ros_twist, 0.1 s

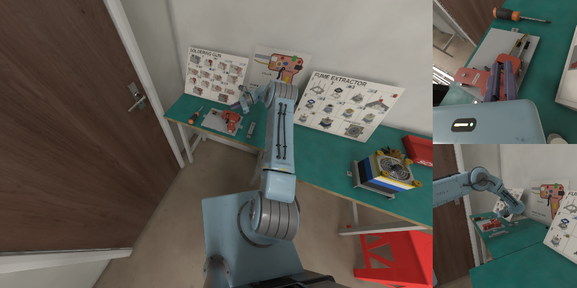R 692 -27 89, 1 92 -39, 100 -1 0, 8. Head -9 55. Camera 12 174 688, 57 -8 -82, -15 -99 0

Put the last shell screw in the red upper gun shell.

twist: {linear: {x: 0.010, y: 0.007, z: -0.060}, angular: {x: 0.07, y: -0.02, z: -0.05}}
gripper: {position: 0.000}
head: {pan: 0.00, tilt: 0.00}
